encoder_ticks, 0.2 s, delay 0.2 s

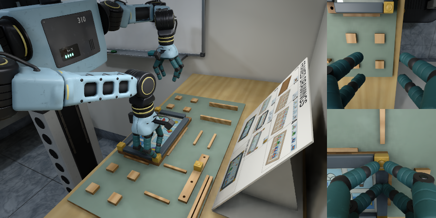R joints 88 33 -109 108 -99 72 -13, 415 -88 56, 2 0 -100, 0 -100 0, 4, tips 18 -10 131, 19 11 132, -19 6 130, -19 -5 130. L joints 62 81 -66 142 84 -91 60, 314 253 152, 0 0 -100, -100 1 0, 50, tips 19 33 131, 19 -33 131, -19 -33 131, -19 33 131. Torso joints 704. Base. Camera 720 -497 492, -44 74 -50, 88 47 -9
3052,2419,811,3277,918,2863,1906,4,18,-10,131,19,11,132,-19,6,130,-19,-5,130,2753,2968,1298,3665,3009,1012,2730,50,19,33,131,19,-33,131,-19,-33,131,-19,33,131,704,0,0,2048

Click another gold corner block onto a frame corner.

3050,2421,811,3276,922,2863,1902,0,18,-2,127,19,-3,126,-19,-2,126,-19,2,126,2755,3000,1305,3667,3023,1020,2703,50,19,33,131,19,-33,132,-19,-33,131,-19,33,131,704,0,0,2048
